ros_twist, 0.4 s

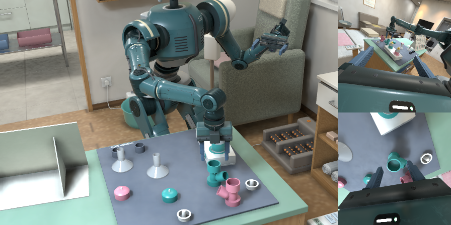R 595 -369 893, -1 2 -100, 71 70 0, 66. L 368 212 1052, 30 -95 -7, -95 -31 9, 110. Base. Camera 1396 -1237 1673, -68 58 -46, 67 74 -6

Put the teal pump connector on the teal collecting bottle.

right_twist: {linear: {x: 0.001, y: -0.003, z: -0.011}, angular: {x: 0.00, y: 0.00, z: 0.00}}
right_gripper: {position: 0.066}
left_twist: {linear: {x: 0.000, y: 0.000, z: 0.000}, angular: {x: 0.00, y: 0.00, z: 0.00}}
left_gripper: {position: 0.110}
cmd_vel: {linear: {x: 0.000, y: 0.000}, angular: {z: 0.000}}
